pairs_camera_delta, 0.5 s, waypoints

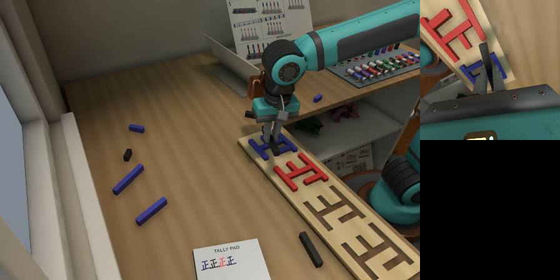R 168 -9 849, 1 75 66, -98 13 -14, 13. Base. Camera 644, -1 -75 -66

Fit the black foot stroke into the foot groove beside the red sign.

position x=+150 y=+102 z=-98 rotation rx=-0.7 ry=-10.0 rz=-9.0 grip=-13 | base forward=+0 left=+0 turn_left=+0.0
